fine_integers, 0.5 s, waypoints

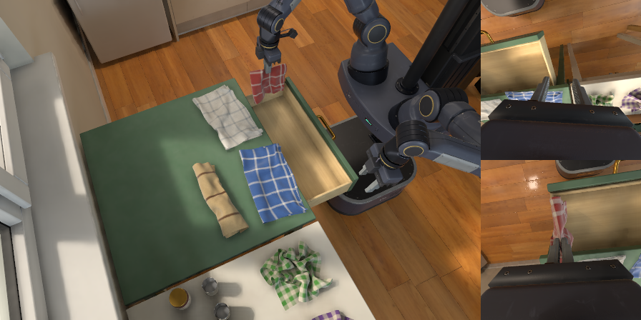R 475 -240 889, 1 0 -100, 4 100 0, 4. L 431 323 945, 19 -5 -98, 27 96 1, 46. Base. Camera 920 570 1867, -17 -45 -88, -91 41 -3
47543,-23967,88945,592,31350,11,398,43110,32290,94532,4051,29152,-328,4583,0,0,0

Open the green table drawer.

47474,-31396,88689,587,31369,-12,556,43106,32277,94537,4050,29150,-332,4583,1,1,0
